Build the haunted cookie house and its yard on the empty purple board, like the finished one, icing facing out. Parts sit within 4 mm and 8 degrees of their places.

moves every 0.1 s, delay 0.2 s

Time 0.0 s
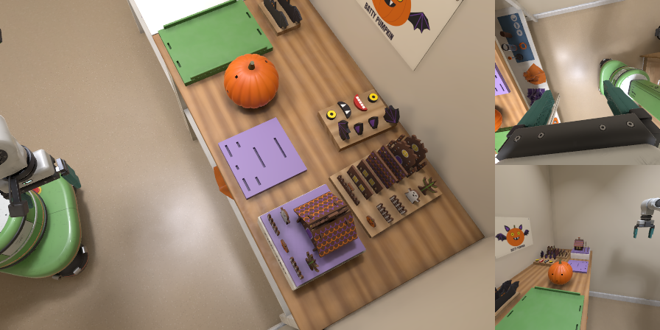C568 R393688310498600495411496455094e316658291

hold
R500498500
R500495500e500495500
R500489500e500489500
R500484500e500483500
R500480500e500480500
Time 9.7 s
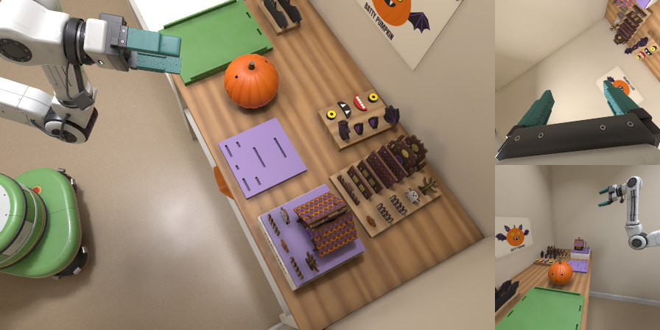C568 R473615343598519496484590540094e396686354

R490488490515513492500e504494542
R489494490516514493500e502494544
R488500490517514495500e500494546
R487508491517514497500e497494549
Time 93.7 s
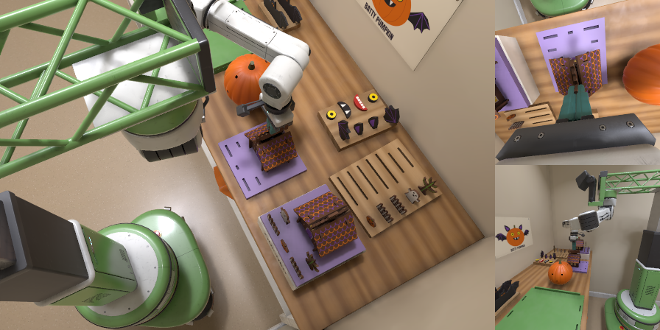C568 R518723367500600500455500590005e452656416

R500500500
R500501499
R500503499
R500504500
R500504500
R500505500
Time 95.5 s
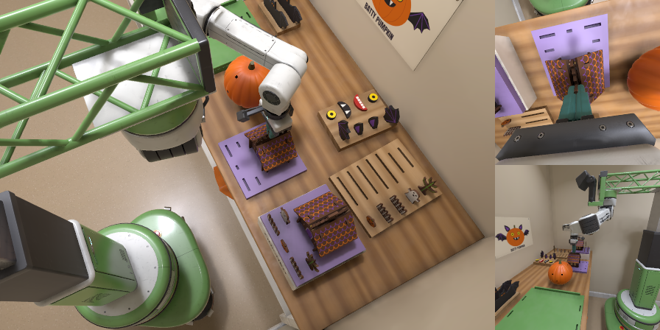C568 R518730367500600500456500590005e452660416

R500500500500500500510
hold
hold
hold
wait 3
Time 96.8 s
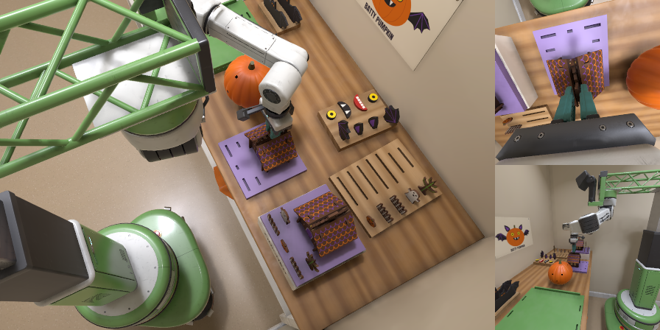C568 R518727367500600500456500590015e452659416

R517462487499496500500e528489504
R527470479498491499500
R535479473496485498500
R541490469494478498500
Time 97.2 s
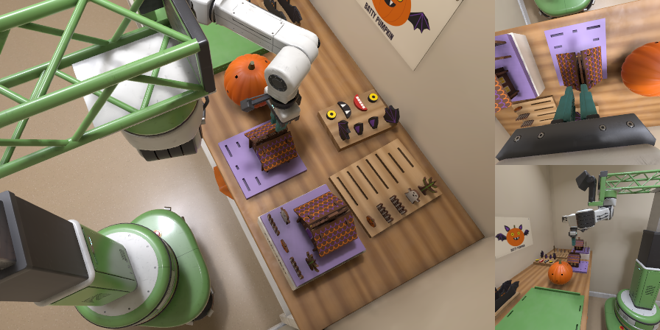C568 R521713365500600500454500589015e459653418

R543498467493473498500
R543504467492471499500
R542507467491470499500e540518487
R542509467491470499500e537518485
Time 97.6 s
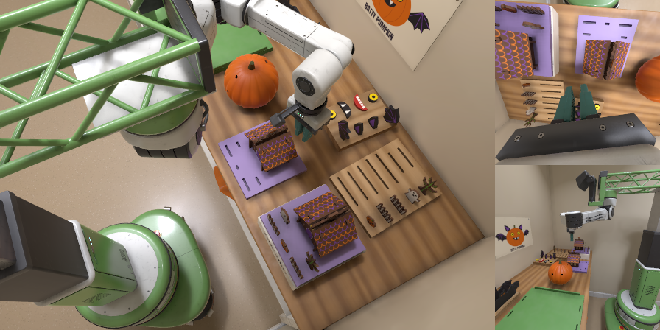C568 R538706352504600493430508571015e480656416

R542511468491471500500e534528481
R542513468490471501500
R541514469489470502500
R541515469489471502500
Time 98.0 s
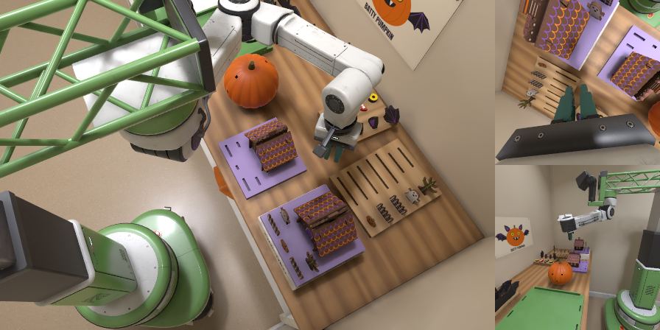C568 R556709338509598483407514533015e497665409

R540517469489471503500
R539521470489471504500e520525475
R537525472489473504500e516524476
R531531477490477503500e509526477
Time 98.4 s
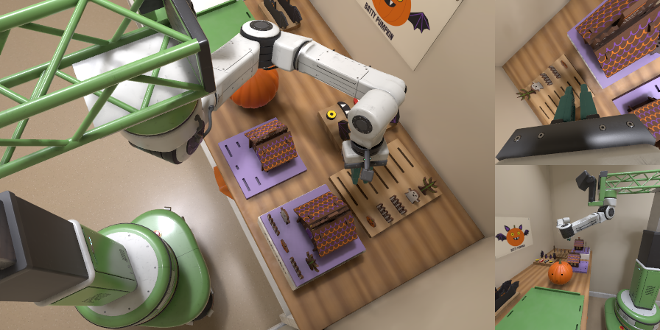C568 R573716325514595472401512490015e509676399

R524536483492482503500e502527480
R514543490494488502500e495526484
R506548495497493501500e489525488
R502545498e489522490
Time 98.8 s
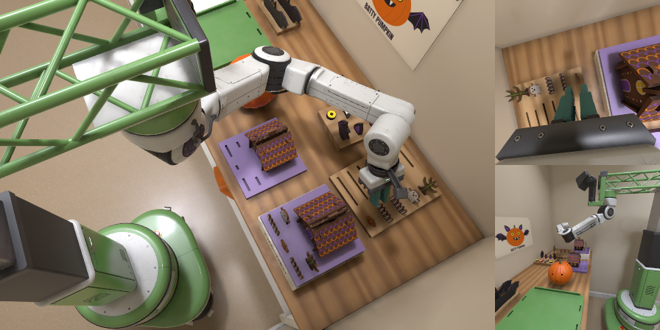C568 R585726315519592465409503459015e514687389

R502538498500499499500e492517491
R502527497
R502517496
R501508497
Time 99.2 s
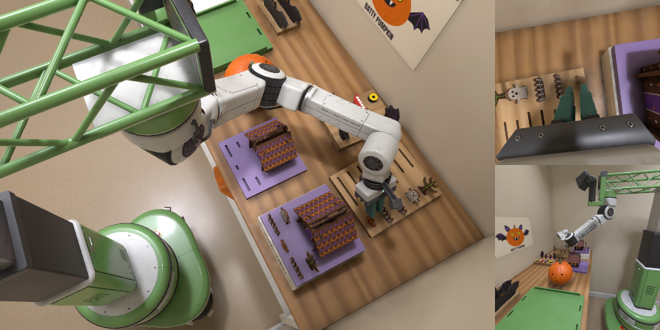C568 R589747313520591463413500451015e510696384

hold
hold
hold
hold
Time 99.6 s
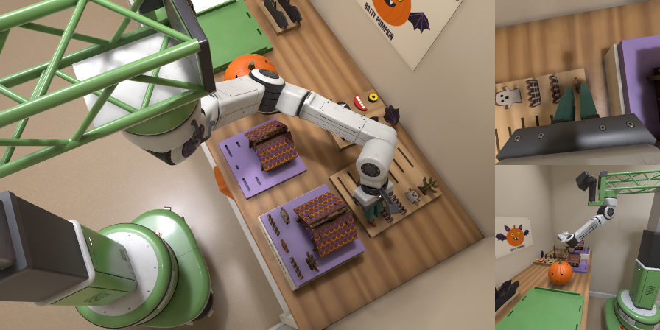C568 R589752312521591463413500450015e510698382

R502505498
R503511496
R503515494
R503515494500500500496
R503512495
R503508496
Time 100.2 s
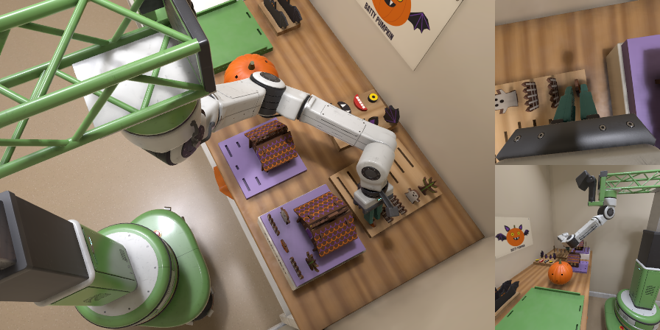C568 R590755311521591463413500451015e511699380

R502505498
R501503498500500500497
R500501499500500500497
hold
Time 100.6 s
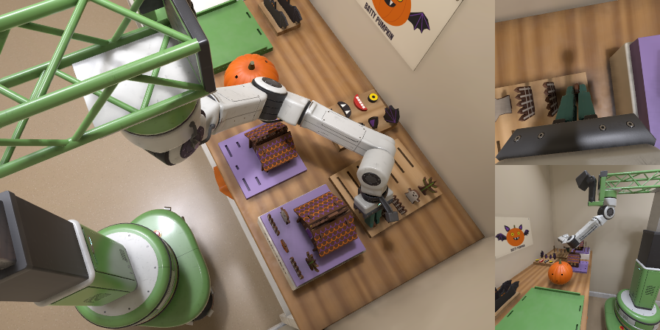C568 R591760309521591463413500451011e512701377

R500500500500500500497
hold
hold
R500500500500500500505
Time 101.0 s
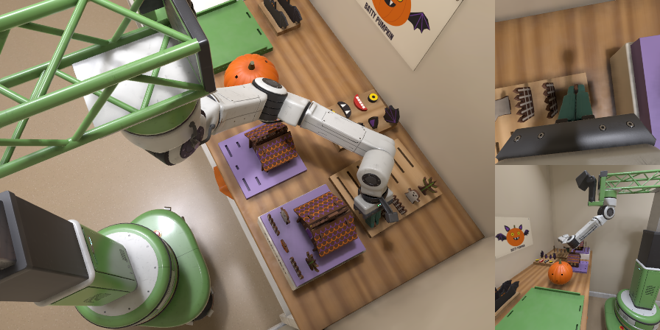C568 R591760308521591463413500451005e512701377

hold
hold
R500492500500500500492e502495504
R500483500e503492507
R499470500e505488509
